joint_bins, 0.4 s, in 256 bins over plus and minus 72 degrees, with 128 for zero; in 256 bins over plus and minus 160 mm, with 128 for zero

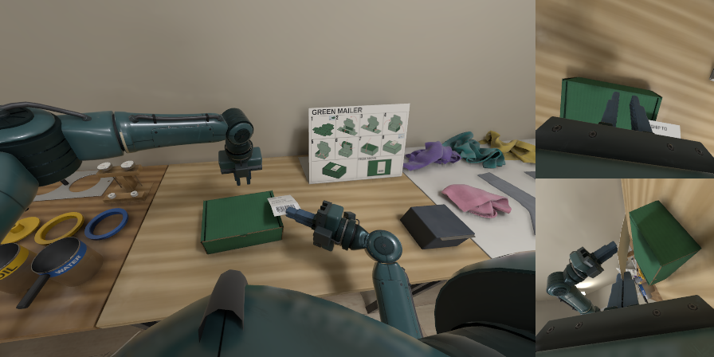R joints -20 -2 12 133 71 -66 -142, 380 -125 146, 66 74 -15, -21 -1 -98, 0. L joints 97 9 -104 80 87 -74 -108, 524 -10 147, 21 0 -98, 0 -100 0, 20. Torso joints 401. Base. Head -10 43. Camera 111 -14 535, 72 -13 -68, -18 -98 0

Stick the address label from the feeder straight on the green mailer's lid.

137 129 95 120 101 149 142 0 128 128 128 128 128 128 128 46 128 128 128 128 128 128
